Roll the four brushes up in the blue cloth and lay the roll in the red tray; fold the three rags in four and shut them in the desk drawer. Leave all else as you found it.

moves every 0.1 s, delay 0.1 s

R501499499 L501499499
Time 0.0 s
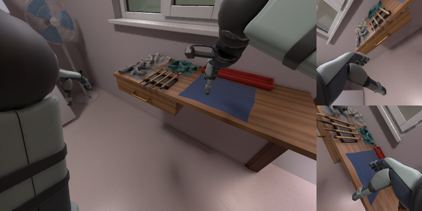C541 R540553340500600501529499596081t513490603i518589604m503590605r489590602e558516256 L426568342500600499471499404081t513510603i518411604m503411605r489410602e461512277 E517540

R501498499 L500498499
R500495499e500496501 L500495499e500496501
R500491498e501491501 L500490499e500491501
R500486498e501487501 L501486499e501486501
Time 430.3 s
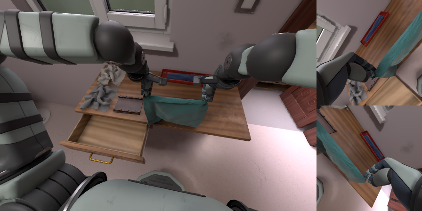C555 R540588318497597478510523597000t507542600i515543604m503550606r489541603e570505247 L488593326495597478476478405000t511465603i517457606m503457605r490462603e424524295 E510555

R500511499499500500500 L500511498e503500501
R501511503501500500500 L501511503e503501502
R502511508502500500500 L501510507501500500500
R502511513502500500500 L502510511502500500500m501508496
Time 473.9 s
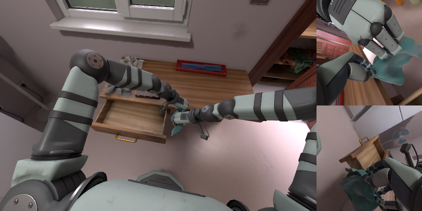C556 R525644321504598520402500518000t512536602i518548605m503549605r489545603e591548283 L529645341503598520402500518001t514464603i516450605m503452605r490455600e452554316 E510555

hold
hold
hold
hold
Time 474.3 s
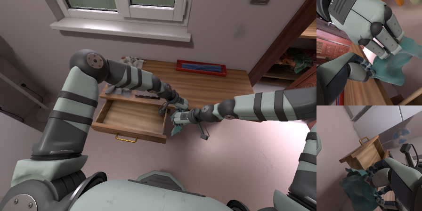C555 R525644321504598520402500518000t512536602i518548605m503549605r489545603e591548284 L529645341503598520402500518001t514464603i516450605m503452605r490455600e452554316 E510555

hold
hold
hold
hold
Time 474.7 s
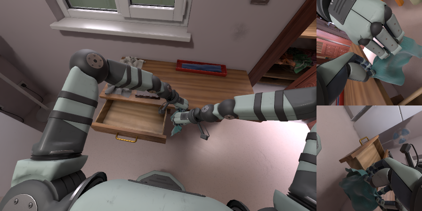C555 R525644321504598520402500518000t512536602i518548605m503549605r489545603e591548283 L529645341503598520402500518001t514464603i516450605m503452605r490455600e452554316 E510555

hold
hold
hold
hold
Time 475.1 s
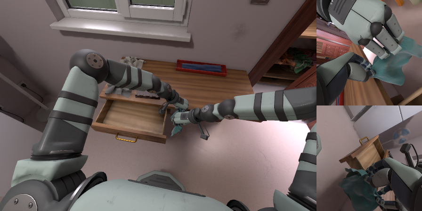C555 R525644321504598520402500518000t512536602i518548605m503549605r489545603e591548283 L529645341503598520402500518001t514464603i516450605m503452605r490455600e452554316 E510555

hold
hold
hold
hold
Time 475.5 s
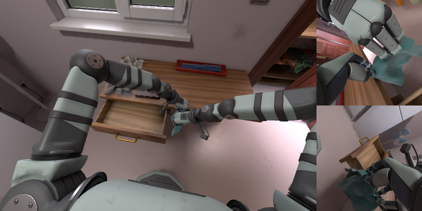C555 R525644321504598520402500518000t512536602i518548605m503549605r489545603e591548283 L529645341503598520402500518001t514464603i516450605m503452605r490455600e452554316 E510555

R494500502 L494500501501500499500e494505502
R489500504501500500500 L489500503e489504502
R485501505 L485501504
R484501505e489506509 L484501504
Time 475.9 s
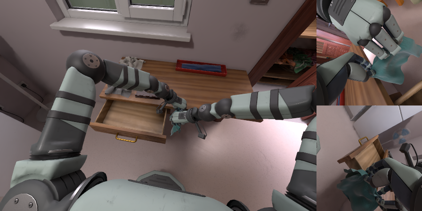C555 R523645322503598520402500518000t512536602i518548605m503549605r489545603e589548285 L527645342504598521402500518001t514464603i516450605m503452605r490455600e449554316 E510555

R484501504e488506509 L484501504
R484501503e487505509 L484501503
R483502502e487505509 L483502502
R481504502 L481504502
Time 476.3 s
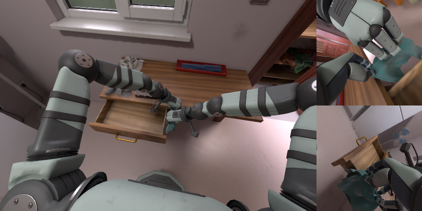C555 R515646324504598521402500518000t512536602i518548605m503549605r489545603e584549288 L519646344504598521402500518001t514464603i516450605m503452605r490455600e444554316 E510555

R480504503 L480505503
R481505503 L480505503
R481505502 L481505502
R482506502 L482506502
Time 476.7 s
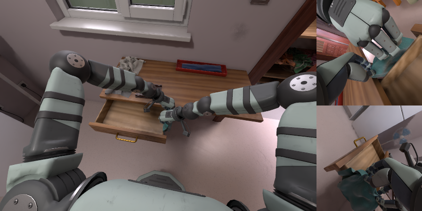C555 R507648326504598521402500518000t512536602i519548605m503549605r489545603e578552292 L511648345504598521402501518001t514464603i516450605m503452605r490455600e439555316 E510555

R483507502 L483508502
R484508502 L484509502
R484510502 L484510502
R484511501 L484511502
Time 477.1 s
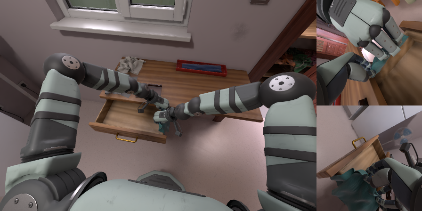C555 R500652327504598521402500518000t512536602i519548605m503549605r489545603e571555296 L504652346504598521402501518001t514464603i516450605m503452605r490455600e435556316 E510555

R485512501 L485512502
R485512502 L485513502
R486512502 L485512502
R486511501 L485511502
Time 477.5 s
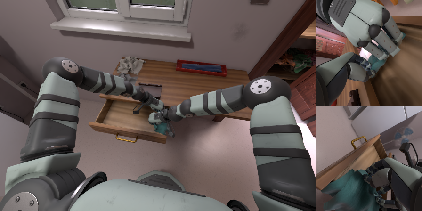C555 R493657329503598521402500518000t512536602i519548605m503549605r489545603e565560298 L497658348504598521402501518001t514464603i516450605m503452605r490455600e431559316 E510555

R485510501 L485510502
R485509502 L486510502
R486509501 L486509502
R486509501e488514502 L486509501e492511500
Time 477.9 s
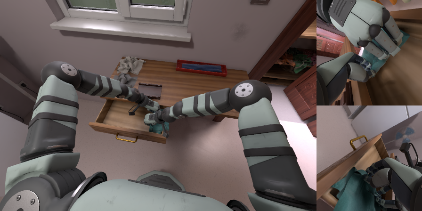C555 R487662330504598521402500518000t512536602i519548605m503549605r489545603e559565300 L491662349505598521402501518001t514464603i516450605m503452605r490455600e428562316 E510555

R487509501e489514502 L486509501
R487508501e488511501 L487509502
R486508501e485511501 L487508502
R487507501e486512501 L487507501
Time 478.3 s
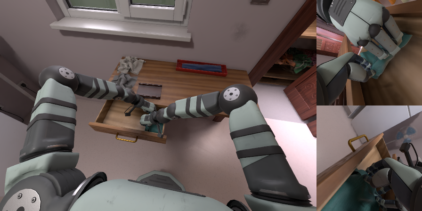C556 R481665331504598521402500518000t512536602i519548605m503549605r489545603e553569301 L485666350505598521402501518001t514464603i516450605m503452605r490455600e425565315 E510555

R492503500e493506500 L492504500
Re499503500
R501499499
hold
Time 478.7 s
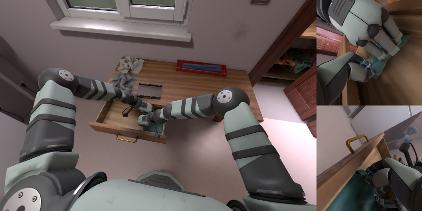C556 R478667331504598521402500518000t512536602i519548605m503549605r489545603e550572301 L482668350505598521402501518001t514464603i516450605m503452605r490455600e423567315 E510555

hold
hold
R501499499
R502499500
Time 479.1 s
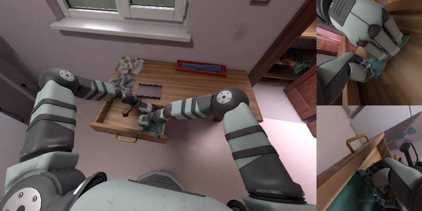C556 R478668331504598521402500518000t512536602i519548605m503549605r489545603e550573301 L482668350505598521402501518001t514464603i516450605m503452605r490455600e423567315 E510555

hold
R501499499
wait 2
B500503500
B500512500
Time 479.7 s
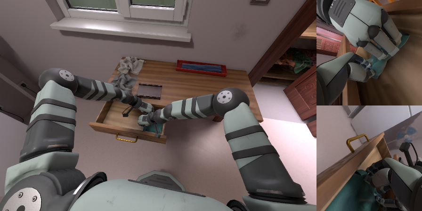C556 R479668331504598521402500518000t512536602i519548605m503549605r489545603e550573301 L482668350505598521402501518001t514464603i516450605m503452605r490455600e423567315 E510555

B500525500
R498500499500500499500 B500538500
R496500500 B500547501
B500553501
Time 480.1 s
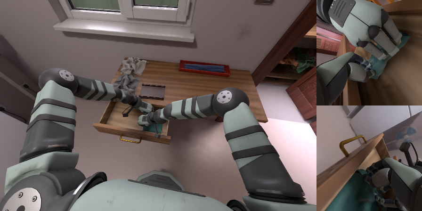C555 R478668331503598521402499518000t512536602i519548605m503549605r489545603e548573301 L481668350504598521402500518001t514464603i516450605m503452605r490455600e421567315 E510555

B501556500
B501555500
B500550500
L502499499 B500543500
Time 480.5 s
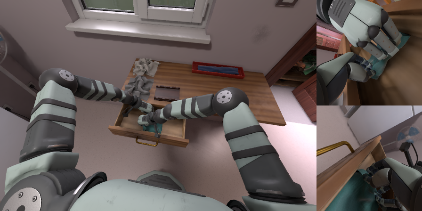C556 R479668331504598521402500518000t512536602i519548605m503549605r489545603e550573301 L482668350505598521402501518001t514464603i516450605m503452605r490455600e424567315 E510555

B500532500
B500519501
hold
hold
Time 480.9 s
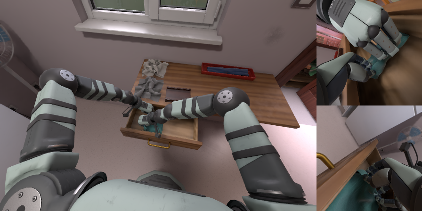C556 R480668331504598521402501518000t512536602i519548605m503549605r489545603e552572300 L484669350505598521402501518001t514464603i516450605m503452605r490455600e426567315 E510555

hold
hold
hold
hold
